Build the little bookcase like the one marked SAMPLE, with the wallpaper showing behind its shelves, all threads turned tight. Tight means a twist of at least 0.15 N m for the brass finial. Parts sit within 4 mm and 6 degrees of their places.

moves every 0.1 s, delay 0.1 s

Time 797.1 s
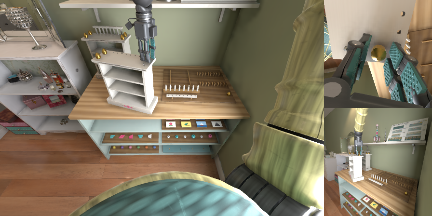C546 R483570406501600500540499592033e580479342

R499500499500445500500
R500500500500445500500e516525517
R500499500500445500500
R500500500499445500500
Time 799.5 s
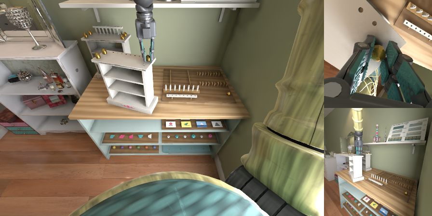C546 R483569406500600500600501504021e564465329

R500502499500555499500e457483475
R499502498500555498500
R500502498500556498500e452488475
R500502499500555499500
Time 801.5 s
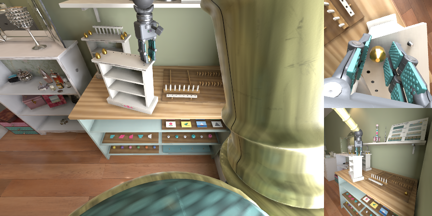C546 R483570406500600500427500431033e506457301

R499500500499445500500
R500500501500444501500
R500499500500445501500e550501522
R499498499500445500500
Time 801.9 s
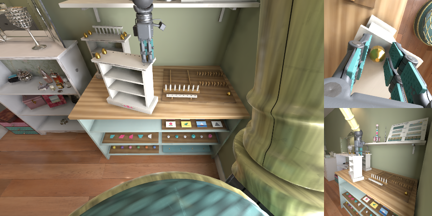C546 R483570406501600500501500400033e527455309

R499499500500445500500e548508525
R499500500499445500500
R501500500499445500500
R500500500499445500500e543517526
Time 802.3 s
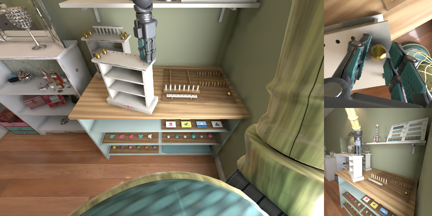C546 R483569406501600500575499434033e547458319

R499500499499445500500
R500500500500445501500
R500500500500445501500e536522525
R500499499500445500500
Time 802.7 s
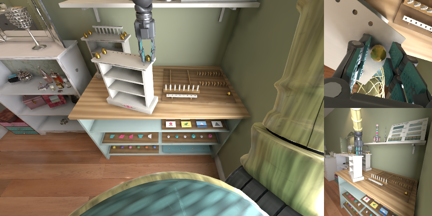C546 R483570406501600500599499512033e564466330

R500500500500445500500e529526525
R499500500499445500500
R500500500499445500500e523526523
R500500499500445500500
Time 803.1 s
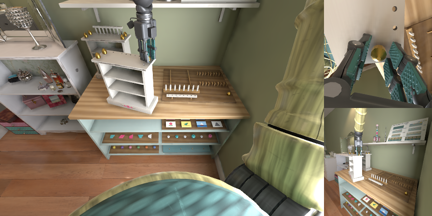C546 R483570406500600500566500575033e578477340

R499500499500445500500e519526519
R499500500500445500500
R500500501500445500500e515525517
R500499500500445500500
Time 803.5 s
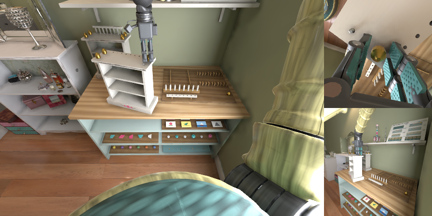C546 R483570406500600500479500598033e586487348

R500500499500445500500e511523515
R499500499500445499500
R499500500500449499484e507520513
R500499500499469500500
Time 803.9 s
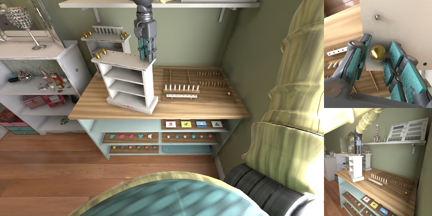C546 R483570406501600500414500550033e591497355

R500500499499494500500
R499500499500522500500
R499500499501544500500
R499500499500554500495e492480487
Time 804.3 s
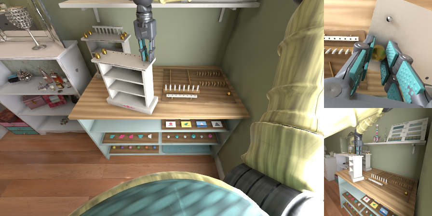C546 R483570406501600500408501538021e591499356

R500500499500555500500
R500500499500555500500e489478486
R500500499500555500500
R499500499500555500500e484476483
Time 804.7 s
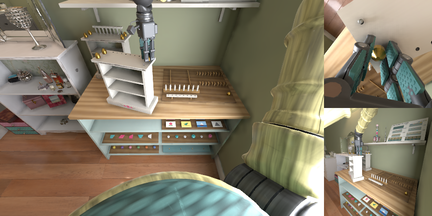C546 R483570406500600500455500589021e587490350

R499500499500554499500
R499501499500554499500e480476481
R500501499500555499500
R500501499500555500500e476475479
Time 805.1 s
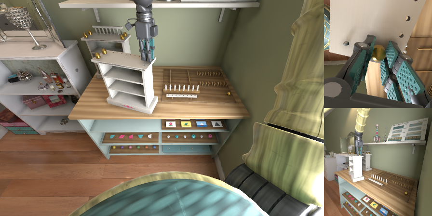C546 R483569406500600500544500590021e580479342

R500501499501554499500e474475479
R500501499500555499500
R499501499500555499500
R499501499500554499500e464478475
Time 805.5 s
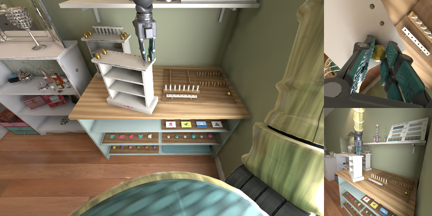C546 R483570406500600500596500528021e569469333

R500501499500554499500
R500502499500555499500e460482474
R500502498500555499500
R500502499500555499500e454487475
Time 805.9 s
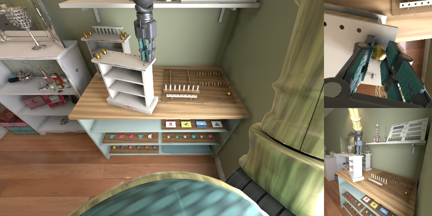C546 R483569406500600500586500449021e553460323

R500502499500555498500
R500502499500555498500e451493476
R500502498500555499500
R500502499500556500500
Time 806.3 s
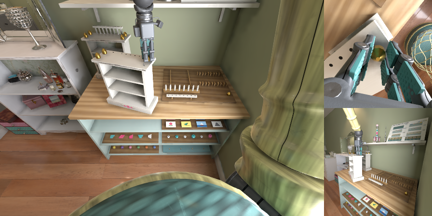C546 R483569406500600500521500402022e534456312

R500502499500556499500e448502479
R500501499500555499500
R500501499500552499500e453507482
R500501499500538499500
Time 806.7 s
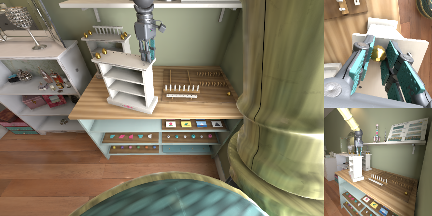C546 R483570406500600500443500418022e513456303

R500501499500522499500
R500501499500509500500
hold
hold
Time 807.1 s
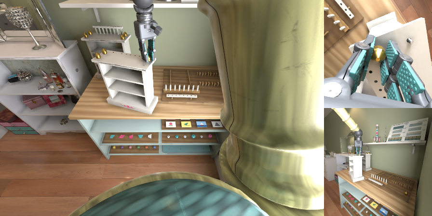C546 R483570406500600500416501446021e503458299

R500501499500494500512
R500501499500485500500
R500501499499470500500
R500500500499457500500e539493515
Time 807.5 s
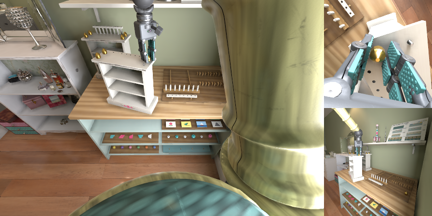C546 R483570406500600500422501438033e505458300

R500499500500452500500
R500499500500452500500e545496518
R499499499500452500500
R500499500499452501500
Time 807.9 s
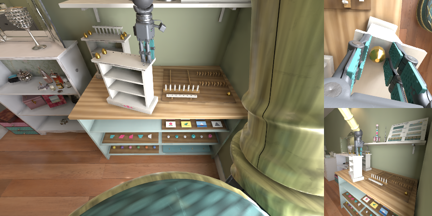C546 R483570406501600500478500402033e522455307

R500499500499452501500
R500499500500452500500e542506522
R499500500500452500500
R500500500500456500484
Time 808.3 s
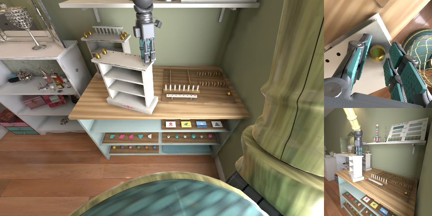C546 R483570406501600500549500413033e541457316

R500500500500474500500
R499500499500495500500
R499500499500519500500e488497493
R500500499500538500500
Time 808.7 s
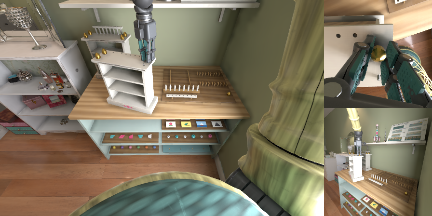C546 R483570406501600500579500439022e549459320

R500500499500546500494
R500500499500547500500e461493480
R500500499500547500500
R500500499500548499500e458498481
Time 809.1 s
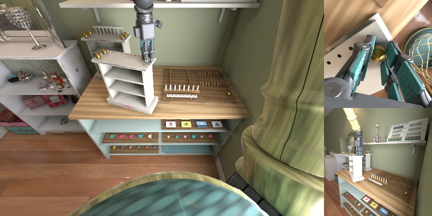C546 R483570406500600500529500404022e536456313

R500500499500548499500
R500500499500545500500
R500500499500534500500
R500500500500520499500
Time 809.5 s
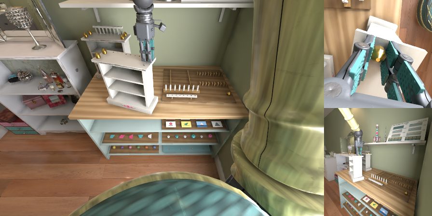C546 R483570406500600500462500407021e519455305

R500500500500509499500
R500500499500504500500
hold
R500500499
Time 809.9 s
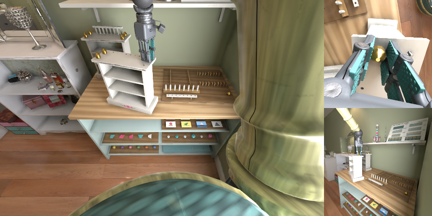C546 R483570406501600500446500416022e513456303

R500500499500501500512
hold
hold
hold
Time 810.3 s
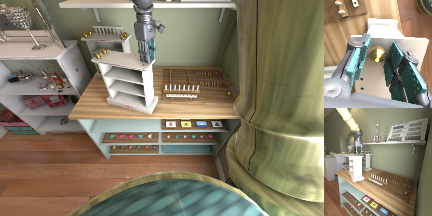C546 R483570406501600500446500416034e513456303

R500498500
R500489500
R500480500e506496495
R502478502
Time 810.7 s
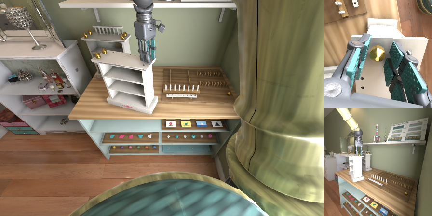C546 R483568406501600500445500416034e513456302

R506483506500500500503
R514488515499500500503
R523492524499501500500
R534500529
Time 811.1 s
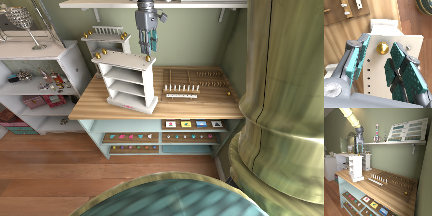C546 R486560409500600500445500416037e517455303

R541507530499501500500e522506527
R544515527e524508528
R546521524500501500500e522508526
R545526520500501499500e521509524
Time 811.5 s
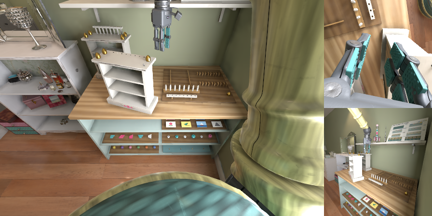C546 R500562420500600498444499417037e525458314

R544528516500501499500
R545530513500501500500
R545530510500501500500
R545531508500501499500e522509519
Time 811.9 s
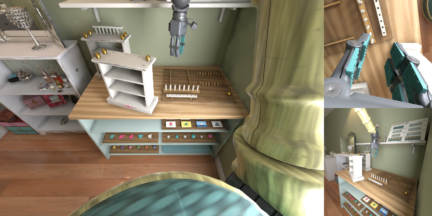C546 R523575429500600497443498418037e535462324

R545532506500501499500
R545532505500501500500
R546531503500502500500
R546530501e526511514
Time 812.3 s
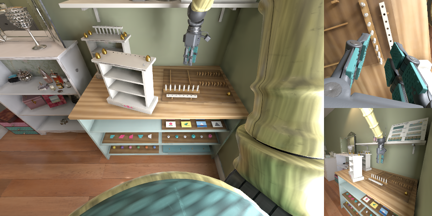C546 R543589432500600497442497419037e546466332

R546530501501501499500e527511513
R547530500e527511513
R547529498501501500500e527512512
R547528497501502500500e528513511
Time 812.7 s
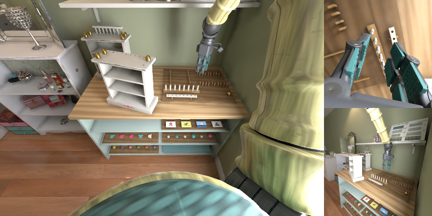C546 R564603432501600497440498420037e557471339

R547527497e528513510
R548527496501501499500e529513509
R549526496501501499500
R549524495501502500500
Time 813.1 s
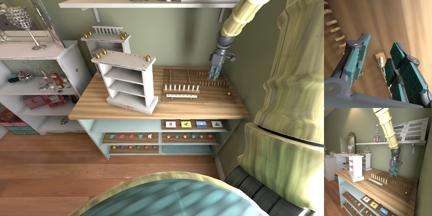C546 R585615431500600498439498421037e571477343

R549523494
R548521493501501500500e532514502
R546519492502501499500e532513500
R537514494
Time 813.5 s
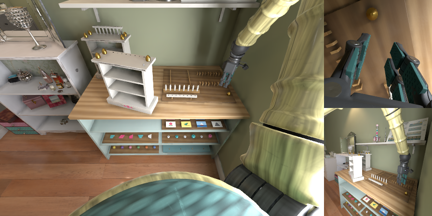C546 R606626428500600499437499422037e585484345

R524509496
R511504498
hold
R499498499500501500500
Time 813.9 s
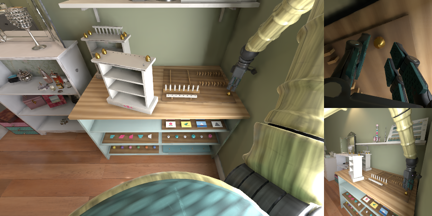C546 R618631426500600500437500423037e592487345

hold
R499501500
R498509499
R498517498
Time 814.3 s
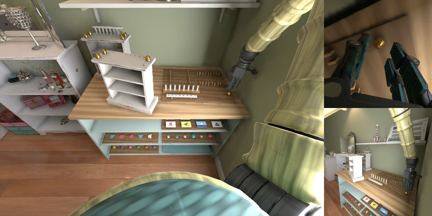C546 R618631426500600500436500423037e592488345

R498521498
R499521499
R499518499
R499513499
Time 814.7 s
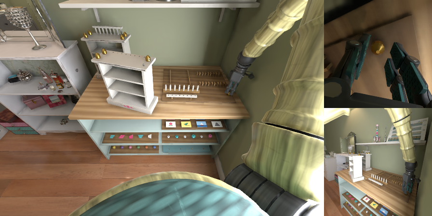C546 R618639426500600500436500423037e593492349

R499507499
hold
hold
R499499500500500500480
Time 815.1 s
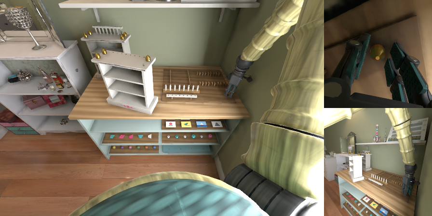C546 R618644426500600500436500423037e593494351

hold
R500499500
Re503500498
hold
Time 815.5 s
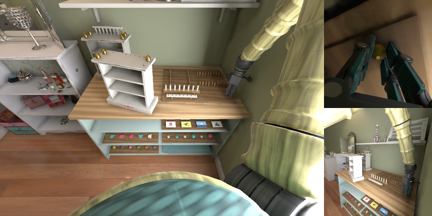C546 R618643426500600500436500423021e593494351

hold
R499499499500500500495
hold
hold
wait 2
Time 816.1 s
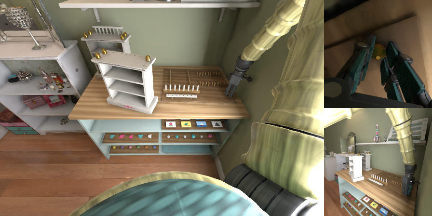C546 R618643426500600500436500423021e594494351

R500487500
R500475500
R499467499
R498467499e496483486
